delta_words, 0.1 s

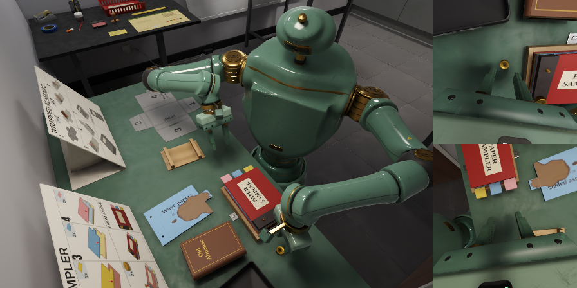R 12 654 603, 20 91 -37, -86 -2 -51, 44. L 187 708 283, 1 100 0, -26 0 97, 38. Base. Camera 773, 0 74 68, 100 0 0

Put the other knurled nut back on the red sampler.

R right 0 tipaway 0 L right 1 down 24 away 1 ccw 21 B500500500
